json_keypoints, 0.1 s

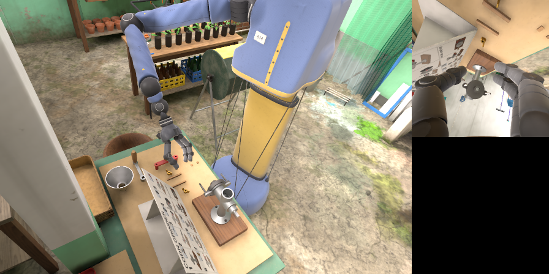R 708 -26 1032, 17 69 -70, -97 -3 -26, 58, tips 0 -41 177, 15 39 178, -15 40 178. Base. Camera 1257 466 1964, -57 -39 -72, -64 76 9
{"arm": {"points": [687.9, -108.5, 1116.6, 745.7, -24.5, 1042.2, 670.2, -26.9, 1022.0], "thumb": [0.0, -41.2, 176.8], "index": [15.2, 39.2, 178.0], "middle": [-15.2, 39.8, 178.2]}, "base": [0.0, 0.0, 0.000]}

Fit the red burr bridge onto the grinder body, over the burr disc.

{"arm": {"points": [687.4, -111.6, 1131.3, 740.7, -36.0, 1045.3, 668.2, -53.8, 1020.7], "thumb": [0.0, -41.5, 176.8], "index": [15.2, 39.4, 177.9]}}
